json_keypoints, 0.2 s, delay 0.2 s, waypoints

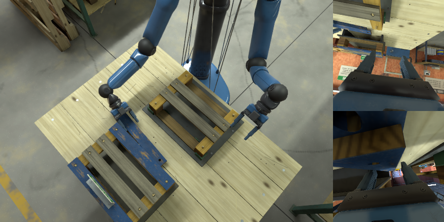R 639 -381 34, 55 62 -56, -75 67 0, 69. L 684 149 270, 60 -51 -62, 65 76 0, 69. Base. Camera 1076 -126 1328, -39 -5 -92, -13 99 0
{"right": {"points": [573.0, -454.8, 101.3, 672.3, -410.2, 34.1, 605.9, -351.0, 34.2]}, "left": {"points": [612.6, 209.9, 344.0, 713.3, 182.7, 269.8, 655.5, 114.8, 269.8]}, "base": [0.0, 0.0, 0.000]}

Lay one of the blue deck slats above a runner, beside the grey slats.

{"right": {"points": [577.4, -449.1, 100.9, 676.7, -404.6, 33.6, 610.3, -345.3, 33.8]}, "left": {"points": [612.1, 209.2, 343.5, 712.8, 182.0, 269.3, 654.9, 114.1, 269.2]}, "base": [-0.1, 0.7, 0.000]}
